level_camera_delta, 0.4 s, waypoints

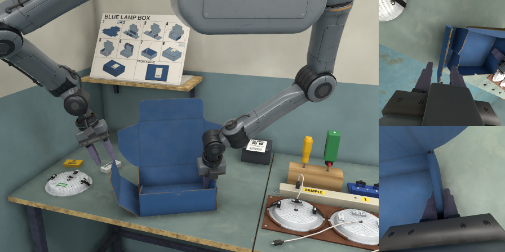R 78 649 1099, -2 94 35, 99 -3 16, 14. L -272 512 1027, 32 95 7, 93 -33 14, 40. Base. Camera 687, 0 36 93, 100 -1 0

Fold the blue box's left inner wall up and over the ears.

R500501500500500498495 L449562498518502475487 B500500500
